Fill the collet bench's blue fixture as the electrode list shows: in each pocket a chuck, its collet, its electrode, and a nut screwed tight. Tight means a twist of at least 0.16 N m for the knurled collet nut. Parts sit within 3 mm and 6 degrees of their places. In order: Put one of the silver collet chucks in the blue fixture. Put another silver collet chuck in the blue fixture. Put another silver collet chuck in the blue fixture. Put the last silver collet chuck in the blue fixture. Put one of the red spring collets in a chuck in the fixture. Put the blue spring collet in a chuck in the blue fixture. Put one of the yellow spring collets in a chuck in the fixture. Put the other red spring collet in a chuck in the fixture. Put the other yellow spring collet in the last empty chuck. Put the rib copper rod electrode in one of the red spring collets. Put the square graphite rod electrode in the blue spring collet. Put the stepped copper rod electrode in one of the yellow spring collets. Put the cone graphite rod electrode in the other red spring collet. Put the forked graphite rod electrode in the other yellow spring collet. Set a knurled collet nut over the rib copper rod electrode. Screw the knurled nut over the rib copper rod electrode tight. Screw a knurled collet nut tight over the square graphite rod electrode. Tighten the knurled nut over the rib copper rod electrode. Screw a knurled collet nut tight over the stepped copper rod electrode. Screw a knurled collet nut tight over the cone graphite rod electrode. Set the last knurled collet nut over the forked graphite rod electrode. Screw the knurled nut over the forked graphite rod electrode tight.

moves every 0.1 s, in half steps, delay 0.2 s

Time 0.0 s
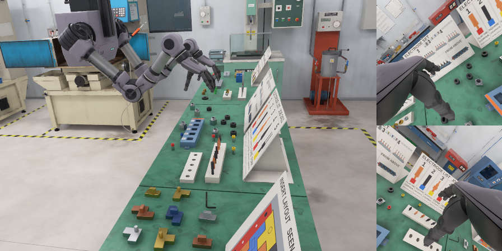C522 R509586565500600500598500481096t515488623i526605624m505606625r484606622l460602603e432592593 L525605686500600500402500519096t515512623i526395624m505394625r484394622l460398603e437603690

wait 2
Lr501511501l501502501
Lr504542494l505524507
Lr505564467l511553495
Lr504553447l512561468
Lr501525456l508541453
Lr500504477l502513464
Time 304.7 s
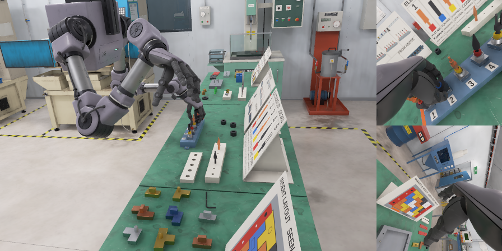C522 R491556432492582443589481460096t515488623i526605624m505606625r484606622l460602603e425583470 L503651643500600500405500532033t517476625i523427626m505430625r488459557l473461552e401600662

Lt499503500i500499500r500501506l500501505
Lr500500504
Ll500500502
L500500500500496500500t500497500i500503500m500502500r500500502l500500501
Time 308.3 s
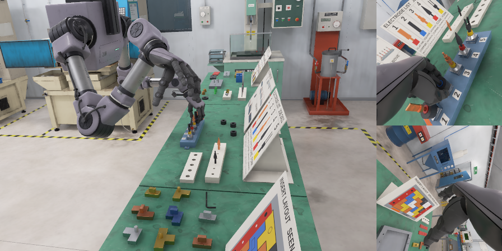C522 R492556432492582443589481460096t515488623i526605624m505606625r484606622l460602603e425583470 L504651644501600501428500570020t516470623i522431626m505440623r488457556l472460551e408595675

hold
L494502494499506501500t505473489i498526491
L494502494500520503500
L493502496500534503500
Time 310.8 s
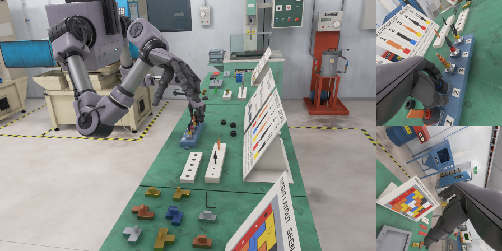C522 R491556432492582443589481460096t515488623i526605624m505606625r484606622l460602603e425583470 L503651643500600501443500582046t514483625i523423625m505419625r489460565l473462559e413593678

L500494500
L500480500
L500462500
L500442500
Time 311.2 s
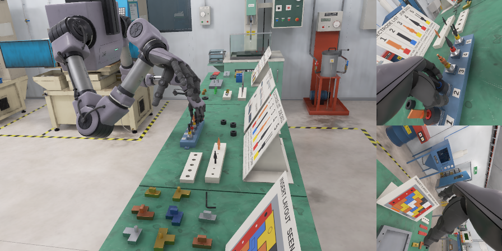C522 R491556432492582443590481460096t515488623i526605624m505606625r484606622l460602603e425583470 L503650643500600501443500582044t514483625i523423625m505424625r489460566l473462560e413593679

L500440500500496500500
L500454500499488501500
L501466501499476501500t501498499
L501468507500468500500t501494499i500502500m500502500r500500499l500500499
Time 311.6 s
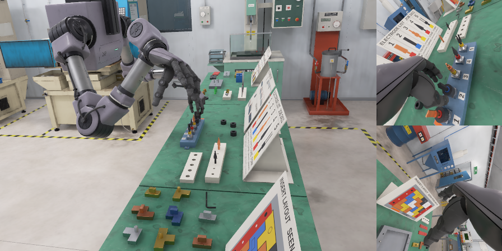C522 R491556432492582443590481460096t515488623i526605624m505606625r484606622l460602603e425583470 L503638643500600501440499580044t514483625i523423625m505424625r489460566l473462560e413587687

L503470520500464500500t500499500i500501500m500501500r500500501l500501500
L506476531500462500500t500498500r500500501l500500499
L508488537500462500500t500503500r500500501l500500501
L507500538499462499500t500502500
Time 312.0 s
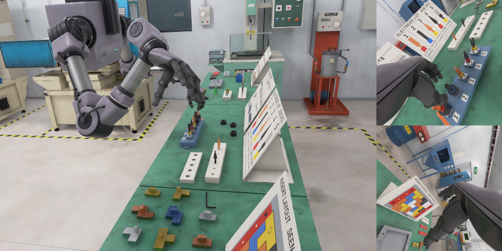C522 R491556432492582443590481460096t515488623i526605624m505606625r484606622l460602603e425583470 L504632647499600500421499562040t515480624i523424625m505425625r489460566l473463559e410582692

L507510535501462499500
L506516531501460499500
L504518521500462500500
L503520517500462500500
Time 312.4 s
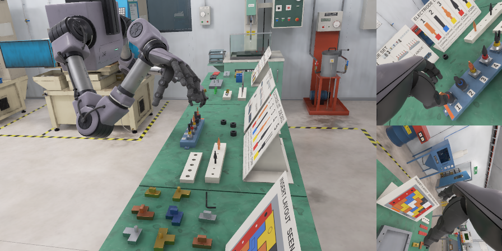C522 R491556432492582443589481460096t515488623i526605624m505606625r484606622l460602603e425583470 L506633655500600500407500537042t515482624i523424625m505425625r489460566l473463560e407581693

L501520513501462499500
L501520507501462499500
L501518504501462501500
L501514501501462501500
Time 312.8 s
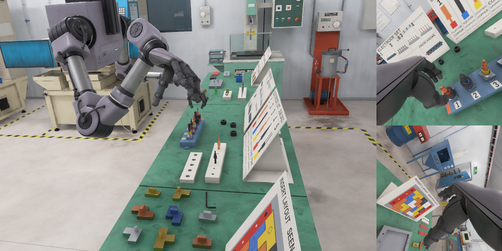C522 R491556432492582443590481460096t515488623i526605624m505606625r484606622l460602603e425583470 L506638658500600500400500509042t515482624i523424625m505425625r489460566l473463560e403589682

L500510500501466499500
L499508499501474499500
L500512500500482500500
L503522500
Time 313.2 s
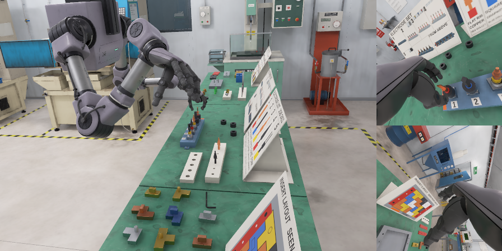C522 R491556432492582443590481460096t515488623i526605624m505606625r484606622l460602603e425583470 L506640658500600500401500484042t515482624i523424625m505425625r489460566l473463560e402596670

L500536500
L499546499
L499542499t500497500i500503500m500503500
L500530500t500495500i500504500m500504500
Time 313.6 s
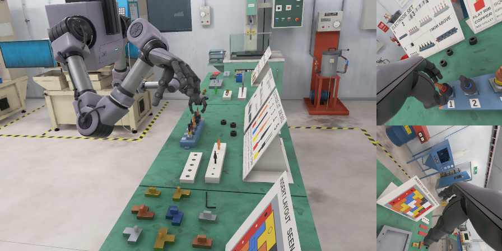C522 R491556432492582443590481460096t515488623i526605624m505606625r484606622l460602603e425583470 L506647658500600500402500481042t515482624i523424625m505425625r489460566l473463560e401599665

L500518503m500504500
L500506500500502500500t500496500i500504500m500504500
L500502500t500497500i500504500m500504500
L500500500500504500500t500497500i500504500m500504500
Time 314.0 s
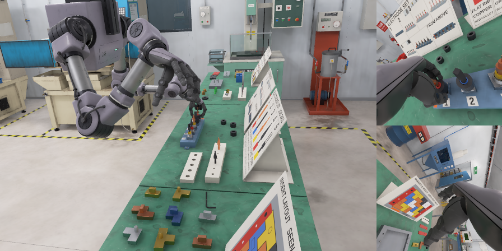C522 R491556432492582443590481460096t515488623i526605624m505606625r484606622l460602603e425583470 L506652658500600500402500481033t515477624i523428625m505429625r489460566l473463560e401599664

L500500500500504500500t500496500i500504500m500504500
L500500500500504500500t500496500i500504500m500499500
Lt500499500i500499500m500501500
Lt501488497i500505499m500506498r500500498l500500498
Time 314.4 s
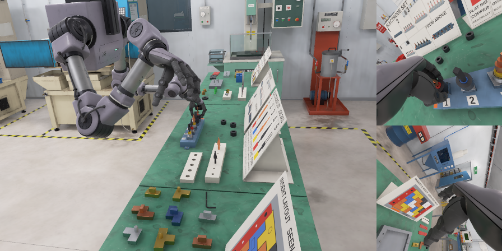C522 R491556432492582443589481460096t515488623i526605624m505606625r484606622l460602603e425583470 L506652658500600500401500484028t515475625i522432625m505432625r489460566l473463560e401599664

Lt502476492i499511497m500512496r500500497
Ll500500497
Lt502477493i499512497m500512496r500500497
L501500501500514500500r500500497l500500498
L500500503500536500500l500500498
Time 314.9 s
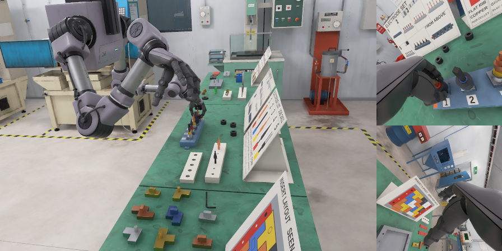C522 R491556432492582443590481460096t515488623i526605624m505606625r484606622l460602603e425583470 L506652658500600500401500484025t515472624i522433625m505433625r489460564l473462557e401599664

L500500503500550500500i499511497r500500497l500500498
L499500501500554500500t501474491i499513496m500512495l500500498
L499500501500544500500t498471489i499515495m500513495r500499497l500499498
L499500501500524500500t497468487i499517494m500514494r500499497l500499498
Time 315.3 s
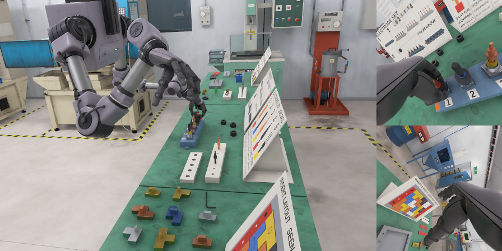C522 R491556432492582443590481460096t515488623i526605624m505606625r484606622l460602603e425583470 L506652658500600500401500511024t519473624i522433625m505434625r489460560l473462555e403594675

Lt495469487i499518494l500499498
Lt494469487r500499498l500499498
Lt493470487
hold
